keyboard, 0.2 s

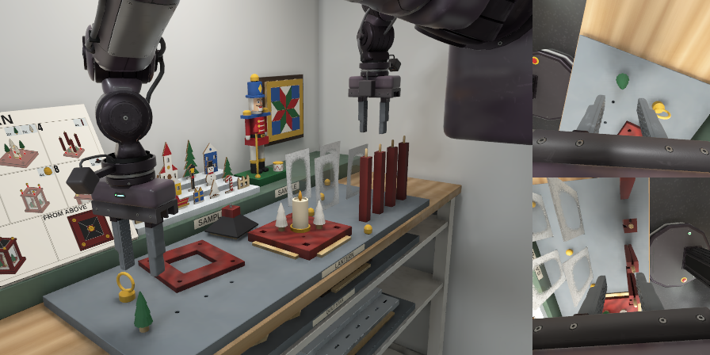R 250 163 1047, 0 100 -1, 76 -1 -65, 40. L -184 269 570, 1 100 0, -90 1 43, 44. Base. Camera 391, -1 26 97, 100 3 0

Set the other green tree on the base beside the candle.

L> a5 f39 s7
